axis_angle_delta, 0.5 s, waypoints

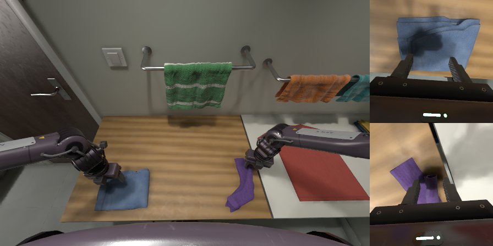R 428 -340 810, 0 0 -100, -31 -95 0, 46. L 333 304 905, 0 0 -100, 1 -100 0, 73. Base. Head 0 52. Camera 131 0 1554, 61 0 -79, 0 -100 0

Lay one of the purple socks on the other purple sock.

right position: -0.1 -0.1 -0.6; rotation: -0.05 -0.30 0.95 0.1; gripper: 3.6
left position: 0.0 0.0 0.0
base: 0.0 0.0 0.0
head: 0.0 -0.1
